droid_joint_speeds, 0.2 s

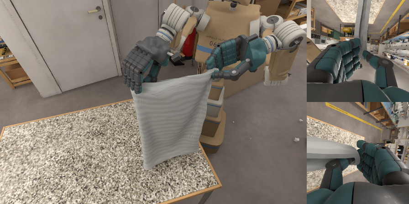R joints 86 20 56 -6 -95 41, 828 -281 618, 70 -34 -63, 46 -47 75, 0, tips 0 -18 181, 43 7 184, 14 7 184, -14 7 184, -43 7 184. L joints 71 18 88 63 -87 -96, 674 -25 632, 45 -80 -40, 84 53 -10, 1, tips 0 24 179, 43 -3 183, 14 -3 183, -14 -3 183, -43 -3 183. Torso joints 547. Camera 1260 -39 1049, -63 -25 -74, -35 94 -3

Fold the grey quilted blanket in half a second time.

[0.00, 0.00, 0.00, 0.00, 0.00, 0.00, 1.00, 0.000, 0.000, 0.000, 0.000, 0.000, 0.000, 0.000, 0.000, 0.000, 0.000, 0.000, 0.000, 0.000, 0.000, 0.000, 0.00, 0.00, 0.00, 0.00, 0.00, 0.00, 1.00, 0.000, 0.000, 0.000, 0.000, 0.000, 0.000, 0.000, 0.000, 0.000, 0.000, 0.000, 0.000, 0.000, 0.000, 0.000, 0.000]
